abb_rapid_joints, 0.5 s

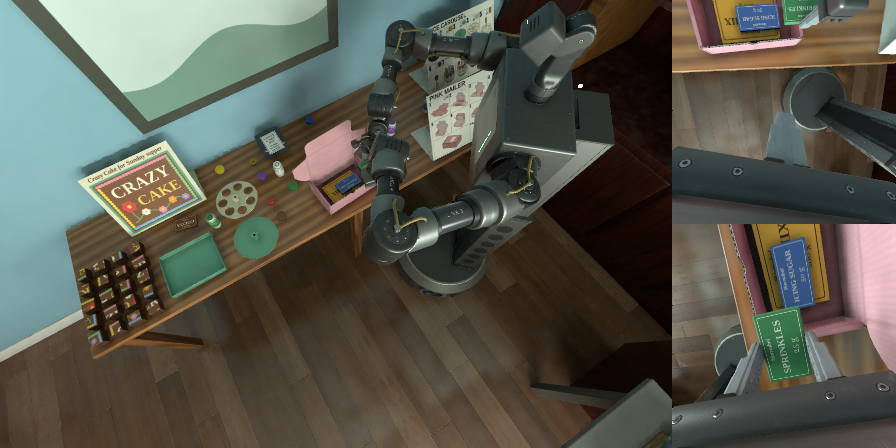R joints 92 5 -107 98 -65 -8 133, 489 2 149, 11 15 -98, 76 -65 -1, 49. L joints 108 42 -95 131 -71 14 122, 417 187 308, 0 -26 -97, -87 -48 13, 0. Torso joints 813. Base. Camera 371 749 1219, 15 -38 -91, -97 -25 -6
T_ROB_R: MoveAbsJ [91.6,4.7,-107.1,98.4,-65.0,-7.9,133.5], vmax, fine, tool0;
T_ROB_R: g_MoveTo 48.8;
T_ROB_L: MoveAbsJ [107.6,42.3,-94.8,130.7,-71.3,14.4,121.8], vmax, fine, tool0;
T_ROB_L: g_MoveTo 0.0;
Set_torso [812.6];
Set_base [0.0,0.0,0.0];

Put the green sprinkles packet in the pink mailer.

T_ROB_R: MoveAbsJ [85.9,-5.4,-112.2,67.9,-58.1,-0.5,115.9], vmax, fine, tool0;
T_ROB_R: g_MoveTo 37.9;
T_ROB_L: MoveAbsJ [107.3,42.2,-94.9,130.7,-71.2,14.0,121.9], vmax, fine, tool0;
Set_torso [815.0];
